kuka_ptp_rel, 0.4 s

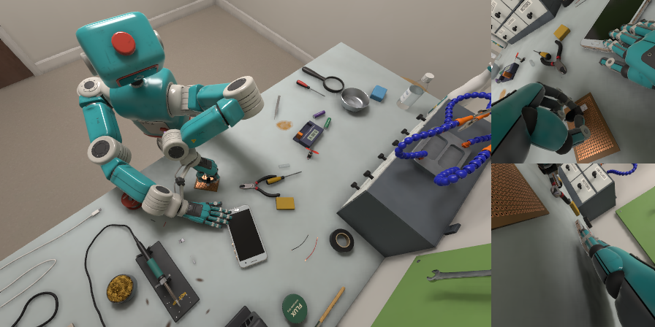R joints 97 -19 -81 41 109 -41 -40, 401 230 735, 4 36 -93, 9 93 36, 20, tips 37 69 49, 18 95 64, 3 102 67, -11 96 64, -26 81 57. L joints -17 131 41 131 98 -97 164, 314 216 780, 20 -6 -98, 11 -99 9, 2, tips 12 -22 71, 12 -39 73, 4 -29 42, -7 -28 38, -15 -28 34. Torso joints 106. Camera 581 309 1384, -49 2 -87, -5 100 5

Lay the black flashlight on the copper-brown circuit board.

R: GRIP(4.7)
L: PTP_REL {A1 0.05, A2 0.24, A3 0.16, A4 0.14, A5 0.31, A6 0.03, A7 0.27}
L: GRIP(0.0)
L: SET_thumb({thumb_x 0.6, thumb_y -0.1, thumb_z 1.0})
L: SET_ring({ring_x 0.0, ring_y 0.0, ring_z 1.5})
L: SET_little({little_x 0.7, little_y 1.3, little_z 0.1})
